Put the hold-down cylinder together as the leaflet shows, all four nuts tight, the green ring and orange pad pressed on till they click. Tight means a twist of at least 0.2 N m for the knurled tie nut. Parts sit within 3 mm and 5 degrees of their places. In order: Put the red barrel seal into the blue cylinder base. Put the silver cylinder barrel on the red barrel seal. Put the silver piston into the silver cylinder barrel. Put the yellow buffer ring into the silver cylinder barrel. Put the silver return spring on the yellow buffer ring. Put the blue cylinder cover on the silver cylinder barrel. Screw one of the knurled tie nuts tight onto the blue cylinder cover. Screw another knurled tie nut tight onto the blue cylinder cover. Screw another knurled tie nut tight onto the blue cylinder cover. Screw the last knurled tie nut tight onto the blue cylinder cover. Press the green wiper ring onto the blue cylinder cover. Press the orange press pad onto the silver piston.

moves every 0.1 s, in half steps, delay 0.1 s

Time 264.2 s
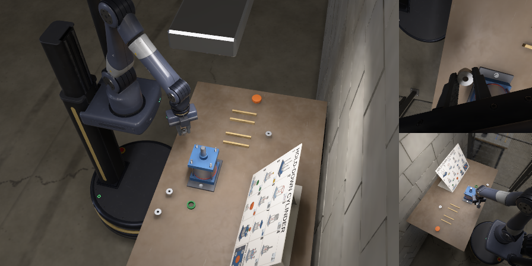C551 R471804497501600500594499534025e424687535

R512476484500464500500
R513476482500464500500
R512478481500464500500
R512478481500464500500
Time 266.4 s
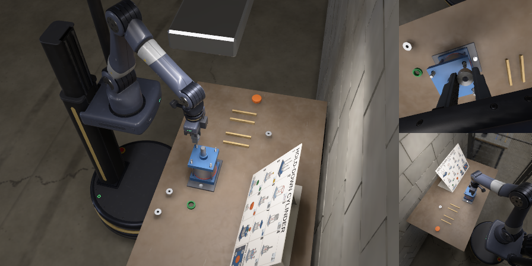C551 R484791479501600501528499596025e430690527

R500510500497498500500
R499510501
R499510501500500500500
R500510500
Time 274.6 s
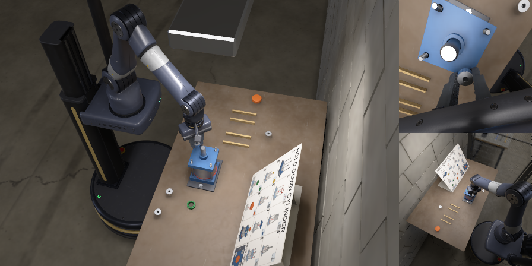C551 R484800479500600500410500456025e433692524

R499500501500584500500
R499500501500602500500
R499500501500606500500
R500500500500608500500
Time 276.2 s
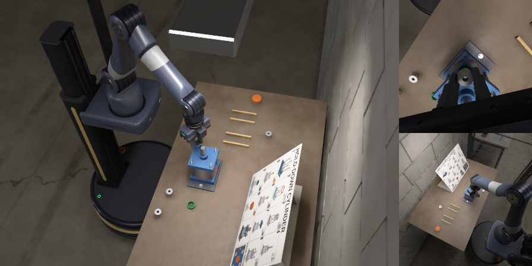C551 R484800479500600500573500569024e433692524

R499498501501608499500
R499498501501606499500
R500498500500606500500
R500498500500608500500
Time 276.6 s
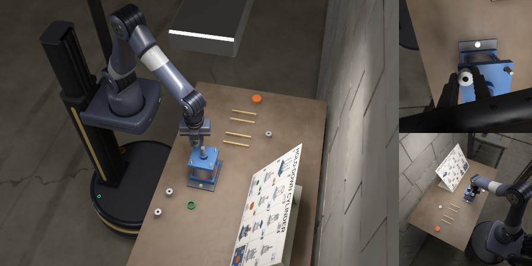C551 R484800479500600500599500485024e433692524

R500498500501606499500
R500498500501608499500
R500498500500606500500
R499498501501608501500
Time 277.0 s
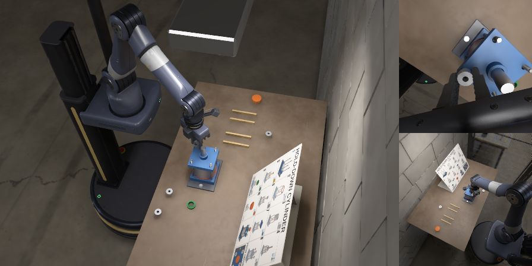C551 R484801479501600500558500419024e433692524

R499498501500606500500
R500498500500608500500
R500498500500600500500
R500498500501562499500
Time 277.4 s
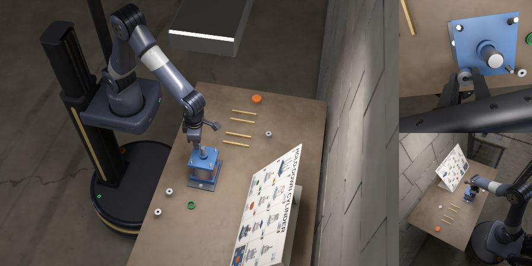C551 R484801479500600500481500402024e433692524

hold
R500498500500504500500
hold
hold
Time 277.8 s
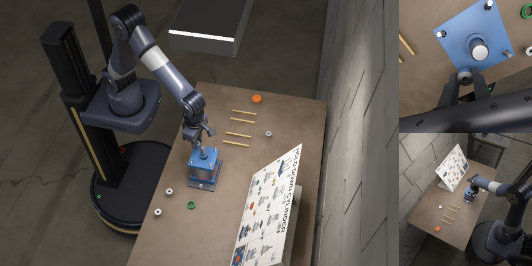C551 R484801479500600500455500411024e433692524

R500498500500500500510
R500498500500500500508
R499498501
hold
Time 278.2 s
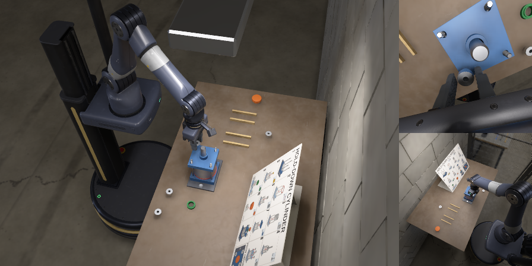C551 R484800479500600500455500411032e433692524

R499500501500492500500
R499500501500454500500
R497500500500416500500
R497500500500398500500
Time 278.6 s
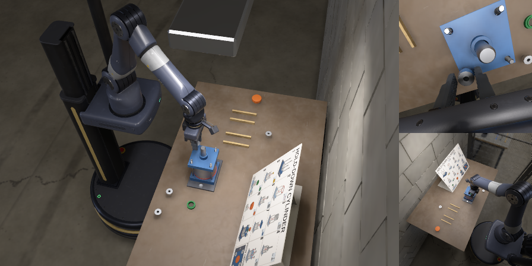C551 R484800479500600500477500403032e433692524

R500498500499394499500
R500498500499392499500
R499500501500394500500
R497500500500394500500
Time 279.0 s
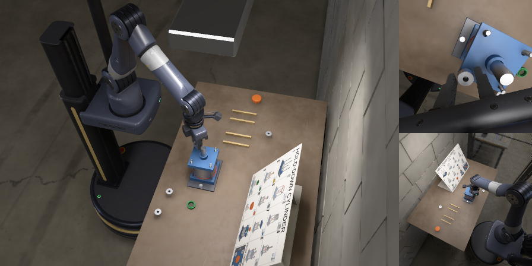C551 R484800479501600500554499416032e433692524

R499498499500394500500
R500498500500392500500
R500500500500392500500
R499500501499392499500
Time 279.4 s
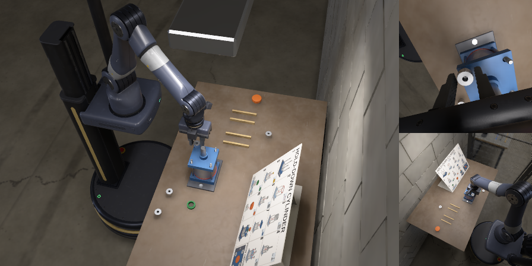C551 R484800479500600500598500479032e433692524

R497500500499392499500
R499498501500394500500
R500500500500394500500
R500500500500392500500
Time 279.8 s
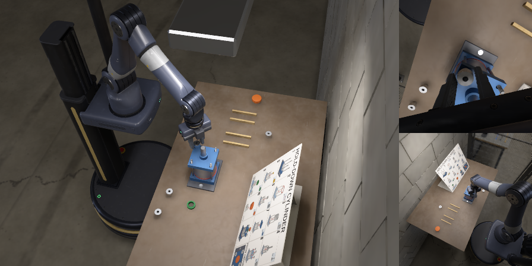C551 R484800479501600500583499556032e433692524

R499500499497392500500
R499498499499394499500
R499498501500396500500
R499498501500394500500
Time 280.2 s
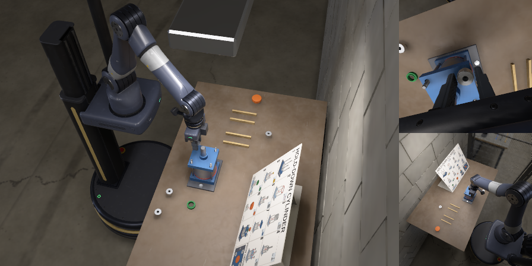C551 R484800479501600500516500599032e433692524

R499500501500394500500
R499500499499392499500
R499500499499394499500
R499498501497392500500
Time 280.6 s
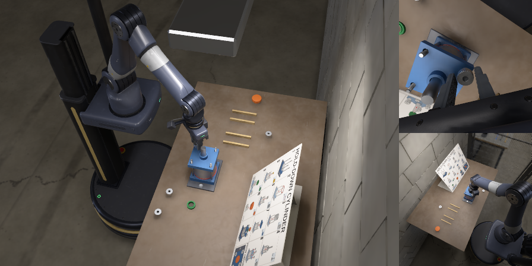C551 R484800479501600500441500581032e433692524

R499498501497392500500
R500500500500394500500
R500500500500394500500
R500500500500394500500
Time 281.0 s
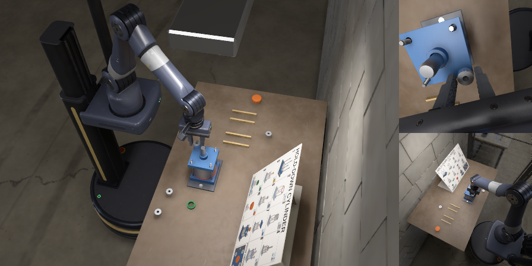C551 R484800479500600500401500513032e433692524

R499498501500400500500
R497498500500440500500
R497498500499478499500
hold
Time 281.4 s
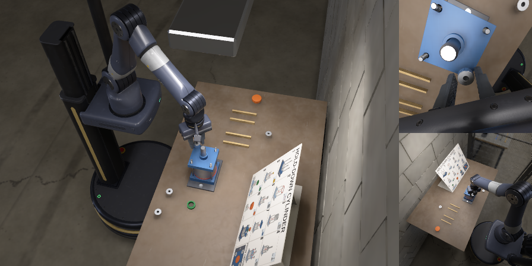C551 R484800479500600500410500457032e433692524

R500500500500500500488
hold
hold
hold
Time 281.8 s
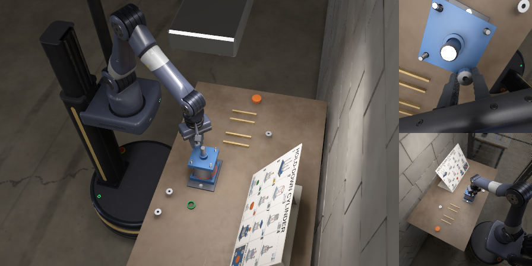C551 R484800479500600500410500456024e433692524

R500500500500508500500
R500500500500546500496
R500500500500586500500
R500498500501604499500
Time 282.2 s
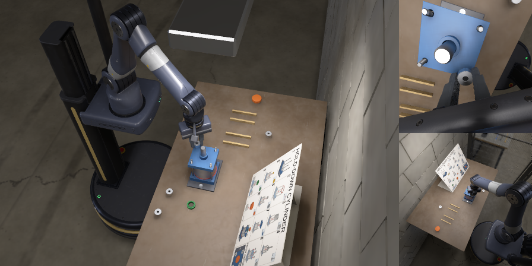C551 R484800479500600500402500478024e433692524

R500498500501606499500
R500498500500606500500
R500498500500608500500
R500498500500608500500
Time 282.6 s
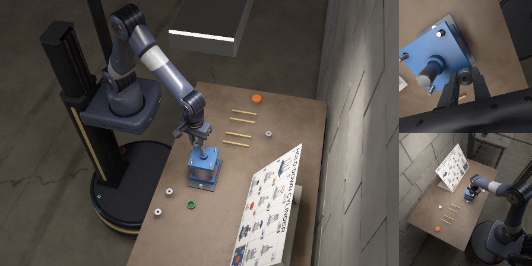C551 R484800479500600500416501555024e433692524

R500498500501606499500
R499498501501606499500
R499498501503606500500
R499498501503608500500
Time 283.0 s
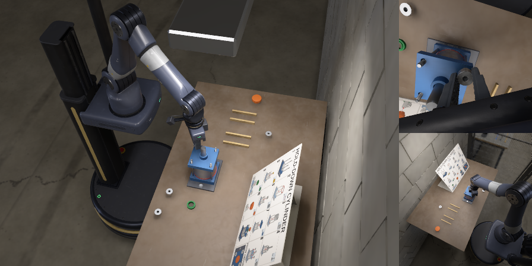C551 R484800479501600500471501596024e433692524

R499498501500608500500
R499498501500608500500
R499498501503606500500
R499498501503606500500
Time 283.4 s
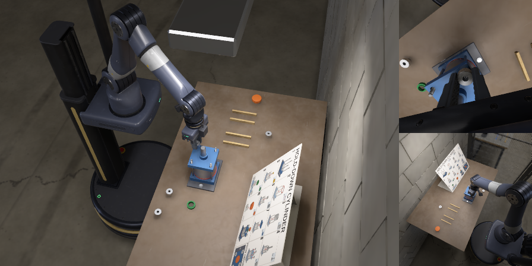C551 R484800479500600499550500587024e433692524

R499498501500606500500
R499498501500608500500
R499498501501606499500
R499498501501606499500
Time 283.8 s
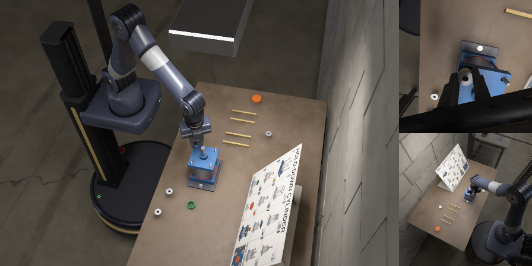C551 R484800479500600499599500515024e433692524

R499498501501608499500
R499498501501606499500
R499498501501606499500
R500498500503606500500
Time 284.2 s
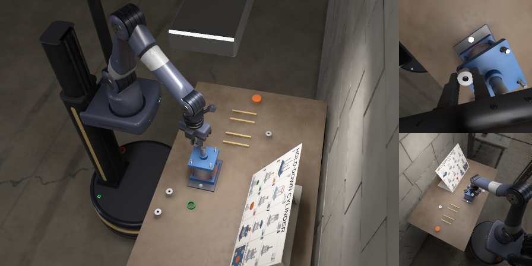C551 R484801479501600500579499439024e433692524

R500498500503606500500
R500498500500606500500
R500498500500608500500
R500498500500608500500
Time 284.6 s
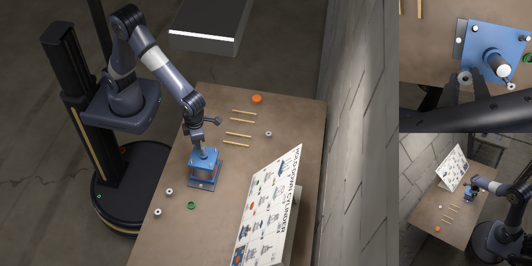C551 R484801479501600500511500401024e433692524

R500498500500600500500
R500498500500562500500
R500498500500524500500
hold
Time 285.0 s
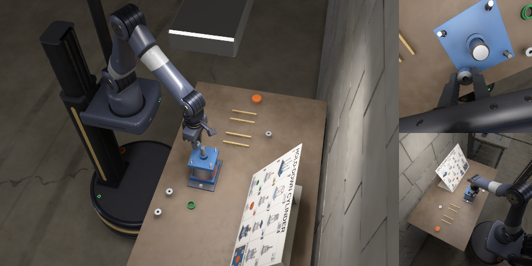C551 R484801479501600500455500411024e433692524

hold
R500498500500500500510
R500498500500500500508
R499498501
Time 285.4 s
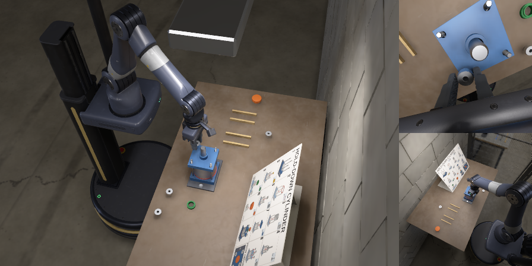C551 R484800479501600500454500411033e433692524

hold
R499500501500492500500
R499500501500454500500
R499500501500412500500
R497498500500394500500
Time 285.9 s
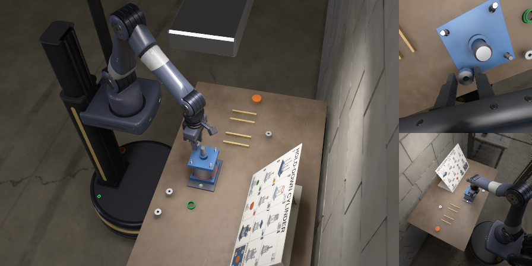C551 R484800479501600500468500405032e433692524

R499498499500392500500
R499500499500392500500
R499500501500390500500
R499498501500392500500
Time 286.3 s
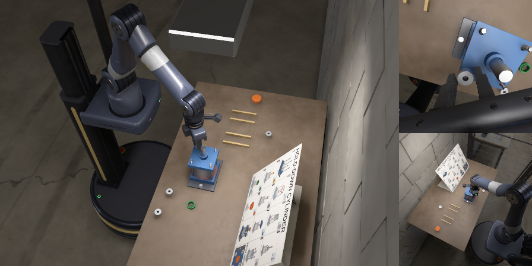C551 R484800479500600500546500411032e433692524

R500498500499392499500
R500500500499392499500
R499500501500392500500
R497500500500390500500
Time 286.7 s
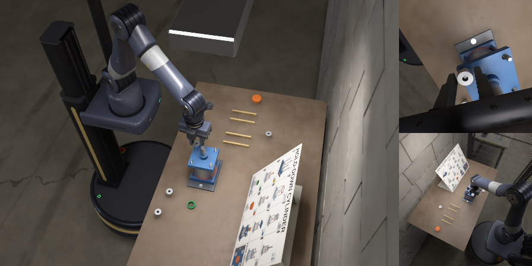C551 R484800479501600500596499473032e433692524

R499500499500390500500
R500498500500390500500
R500498500499392499500
R499498501499392499500
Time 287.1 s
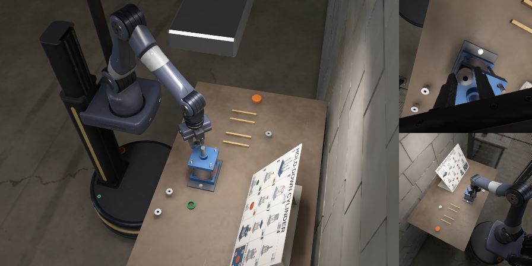C551 R484800479500600500585499552032e433692524

R497500500499392501500
R500500500499390501500
R500500500500392500500
R499498501500392500500
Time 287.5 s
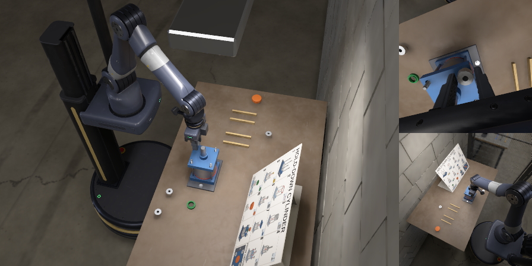C551 R484800479500600500519500598032e433692524

R497498500499390499500
R497500500499390499500
R500500500500392500500
R500500500500392500500
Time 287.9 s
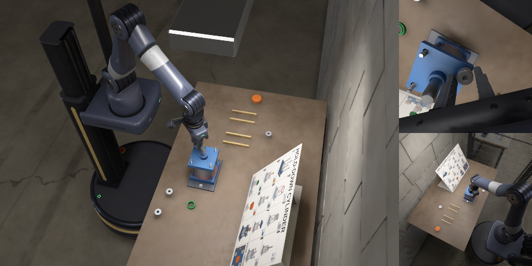C551 R484800479501600500441501581032e433692524

R500498500500390500500
R497498500499392499500
R499500501499390499500
R499500501499390499500
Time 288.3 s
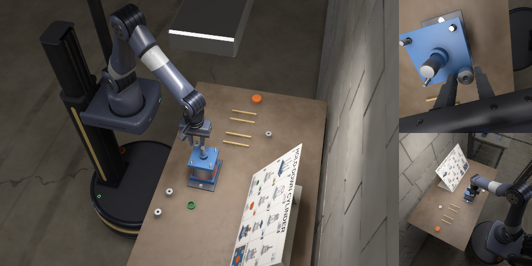C551 R484800479500600500403500523032e433692524

R500500500500398500500
R499498499500436500500
hold
hold
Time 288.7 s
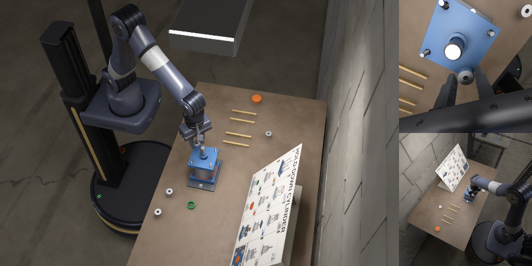C551 R484800479501600500415501447032e433692524

R499500501500500500478
hold
hold
hold
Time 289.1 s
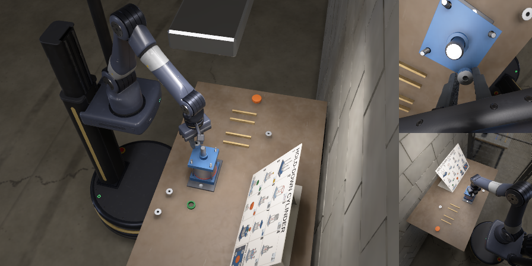C551 R484800479501600500416501446025e433692524

R500500500500508500500
R500500500500546500500
R500500500500586500500
R500500500500606500500
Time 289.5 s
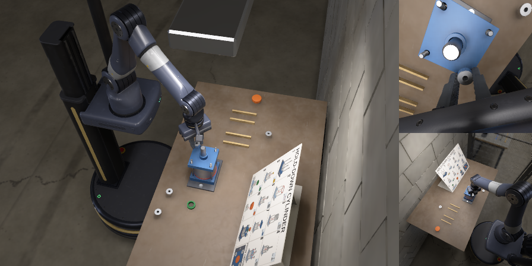C551 R484800479501600500409501458025e433692524

R500500500500608500500
R500500500501610501500
R500500500501608501500
R500498500500610500500
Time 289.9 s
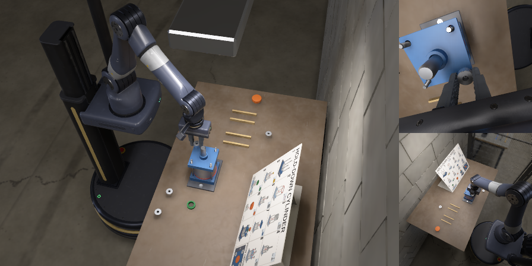C551 R484800479500600500407501536025e433692524

R500498500500610500500
R500498500500608500500
R499498501501610499500
R499498501501610499500
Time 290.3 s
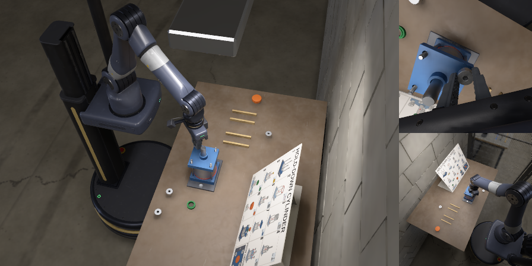C551 R484800479500600500463501593025e433692524

R499498501503610500500
R499498501503610500500
R499498501501610501500
R499498501501608501500
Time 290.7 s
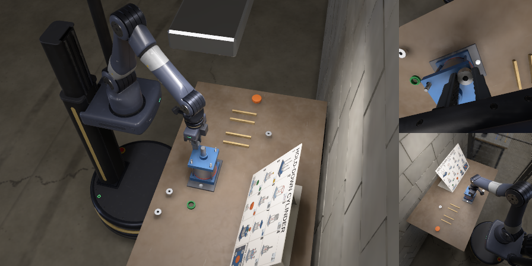C551 R484800479501600500534500594025e433692524

R499498501501608499500
R499498501501610499500
R499498501501610499500
R499498501501610499500
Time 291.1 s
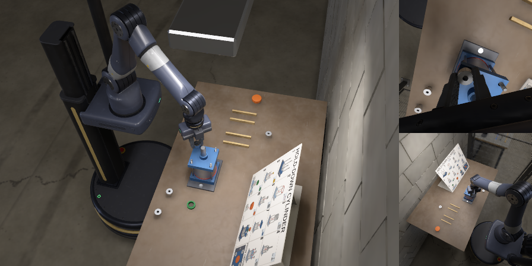C551 R484800479500600499595500530025e433692524

R499498501501608499500
R499498501501610499500
R499498501501610499500
R500498500501608499500
